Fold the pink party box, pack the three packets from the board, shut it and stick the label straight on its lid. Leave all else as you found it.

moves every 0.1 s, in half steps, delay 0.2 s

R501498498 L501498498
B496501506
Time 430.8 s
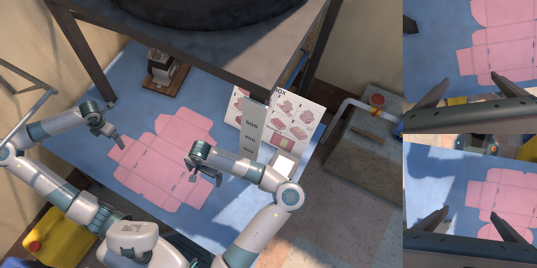C564 R475848366500600500415500552128e550792328 L367850412500600500585500448128e294782370

B485502520
B471502538
B460503552
B454503560
B454503560
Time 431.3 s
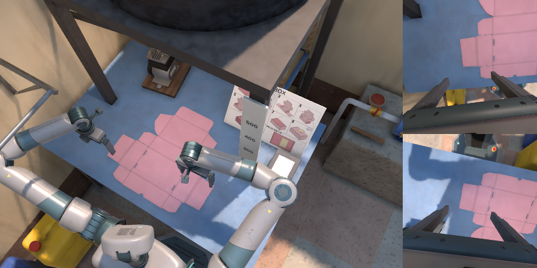C564 R460848363500600500410500543128e538792332 L348850399500600499590500456128e278783348

B460503553
B472503538
B486501520
R505502504
hold
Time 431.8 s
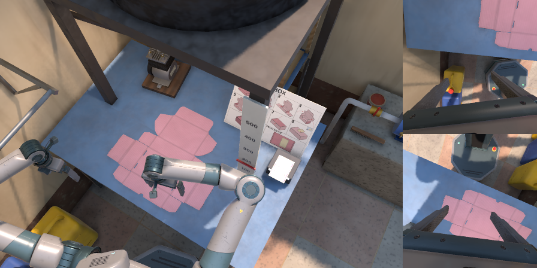C564 R434848353500600500404500529128e517792336 L318850370501600500596500471128e258782311

hold
hold
hold
hold
hold
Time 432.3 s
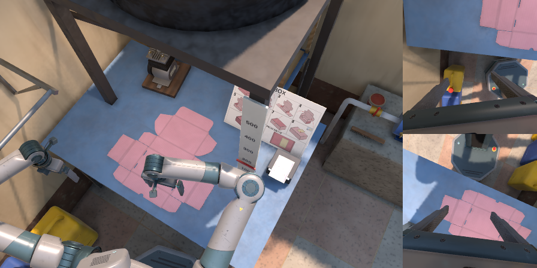C564 R435848353500600500404500528128e517792336 L318850371500600500596500471128e258782310

hold
R501498498
R498498501504500501500
R491500510505498504500
R486504519509496505500e498500501
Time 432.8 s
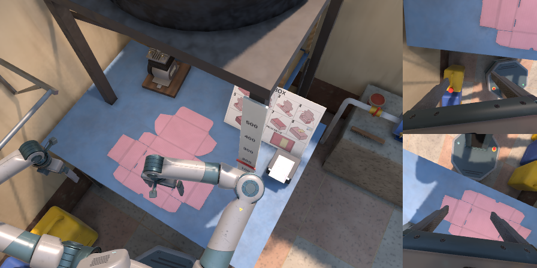C564 R435848353500600500404500528128e517792336 L318850371500600500596500471128e258782311

R479506529512494508500e495500503
R473506536518492509500e496496501
R467504545522490510500e495498503
R462502554528488512500e493496502
R455500562532484513500e493496502
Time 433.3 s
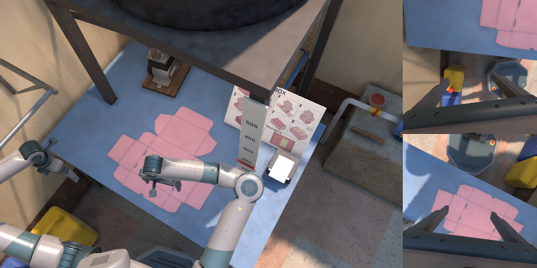C564 R430849360494599510403492524128e516792336 L318850371500600500596500471128e258782311

R450496567535482514500e493496502
R444492572539478515500e491498504
R439486576543474516500e491498504
R432478579548468515500e491496504
R426468577550464514500e491496504
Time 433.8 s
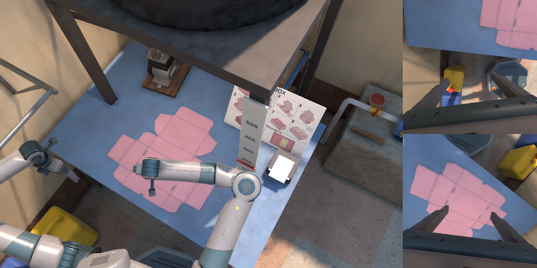C564 R419849375482593533402479506128e514790337 L318850371500600500596500471128e258782311

R420460571554460513500e489494503
R414452563557454512500e489494503
R407446551561448511500e489494503
R403440535562444507500e491496504
R398438517565440506500e488496505
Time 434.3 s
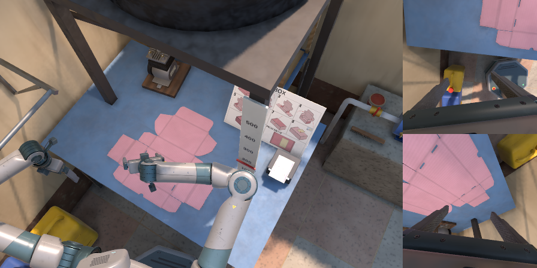C564 R401841390460572556409475467128e512788337 L318850371500600500596500471128e258782311

R395438495568436502500e486496504
R394440472568430501500e486496504
R396448448569426497500e486496504
R403460425571422493500e486496504
R409476402570418488500e486496504
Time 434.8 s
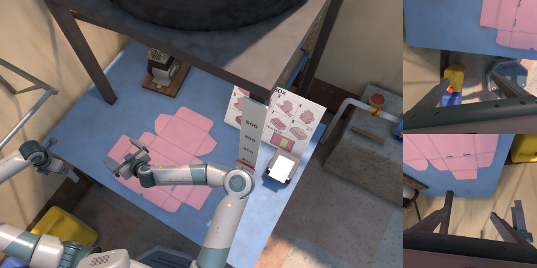C564 R379829390431543558437502423128e508786338 L318850371500600500596500471128e258782311

R421494382570416487500e486498504
R434512365569412484500e486498504
R448526352568410482500e484496506
R464532347568410482500
R478534348565410483500
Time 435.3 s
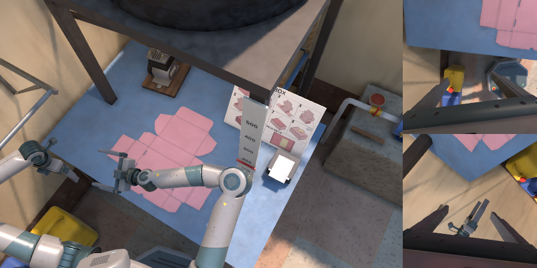C564 R362828365408530524494550414128e505785339 L318850371500600500596500471128e258782311

R493534355565410485500e477500508
R506538369563410484500e474502509
R521546388561414482500e471508513
R538556409560418478500e473508513
R551564431559424475500e476508512
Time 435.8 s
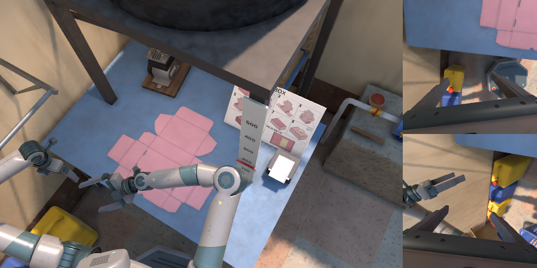C564 R359835338409539483542579455128e502784340 L318850371500600500596500471128e258782311

R561570453558428473500e474508511
R571574478556434472500e474508511
R575572500552438469500e478506511
R578570520551444467500e474504509
R579564537549450466500e474504509
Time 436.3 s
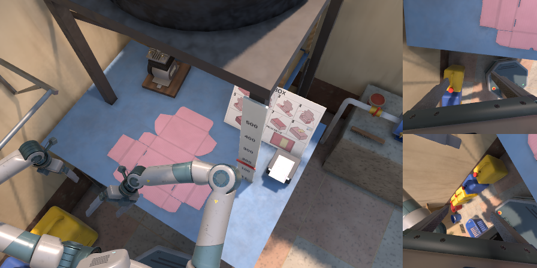C564 R373851327439569462565571526128e496785342 L318850371500600500596500471128e258782311

R578554549547456465500e477502508
R577544559545460465500e479500507
R573534564543466466500e477502506
R568524569540470468500e480502505
R562516567536476469500e482502505
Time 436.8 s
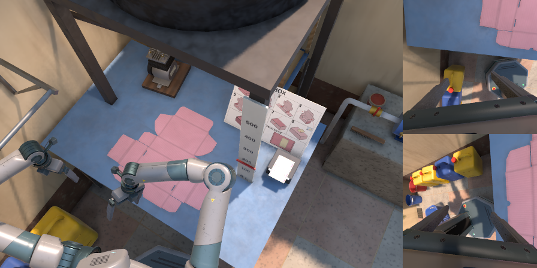C564 R388862336468591473564542564128e493785343 L318850371500600500596500471128e258782311

R556508566533480470500e482502505
R550502560528482473500e482502505
R543498554525486476500e484502504
R539496546522488479500e486504504
R532494540519492483500e491498502
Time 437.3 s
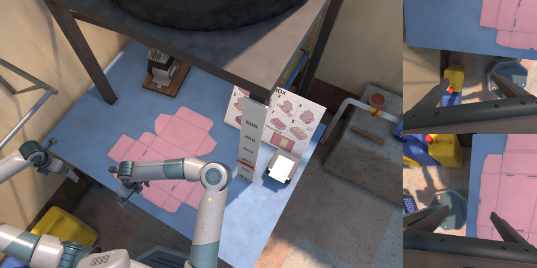C564 R401865352493600495556508582128e489786344 L318850371500600500596500471128e258782311

R526492532514494487500e491500502
R518492524511496491500e493500502
R513494514506496493500
hold
hold
